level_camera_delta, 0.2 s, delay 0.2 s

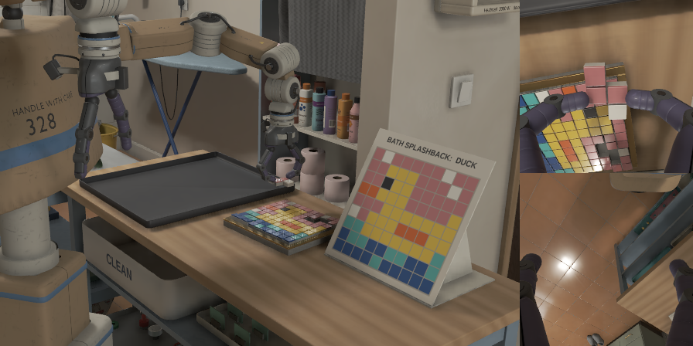R -228 330 1072, 0 100 0, 27 0 96, 126, tips 0 -74 146, 0 74 147. L 60 610 1772, 0 100 0, 84 0 54, 32, tips 0 26 130, 0 -23 131. Base. Camera 688, 0 32 95, 100 -1 0

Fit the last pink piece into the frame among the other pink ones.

R501501497500500500500i500500500 L501500498500500500485t500494498i500508497 B535455468
